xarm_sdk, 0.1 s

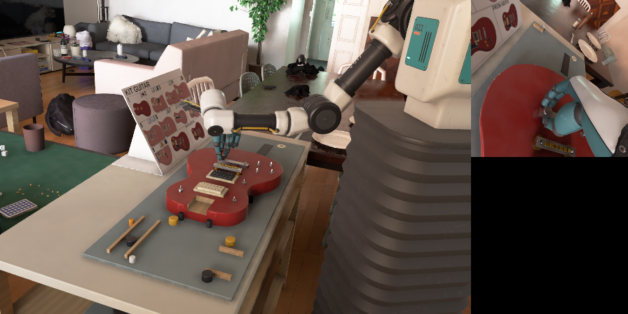R 443 -358 81, 0 0 -100, -60 -80 0, 17, tips 10 32 124, 25 62 125, 9 67 127, -10 42 56, -22 42 51. Base. Camera 666 843 604, -20 -90 -40, -98 18 9
arm.set_servo_cartesian([442.8, -357.7, 80.6, -180.0, 0.1, -36.6])
arm.set_gripper_position(149)
arm.move_thumb(9.8, 32.3, 123.6)
arm.move_index(25.1, 61.6, 125.0)
arm.move_middle(8.7, 66.8, 126.7)
arm.move_ring(-10.2, 42.0, 55.8)
arm.move_little(-22.1, 41.9, 51.1)
base.move(0.0, 0.0, 0.0)

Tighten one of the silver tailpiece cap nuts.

arm.set_servo_cartesian([442.2, -356.9, 84.8, -180.0, 0.2, -34.1])
arm.set_gripper_position(289)
arm.move_thumb(12.8, 23.3, 123.6)
arm.move_index(24.1, 70.6, 125.0)
arm.move_middle(7.7, 72.8, 124.7)
arm.move_ring(-10.2, 41.0, 58.8)
arm.move_little(-22.2, 40.9, 53.1)
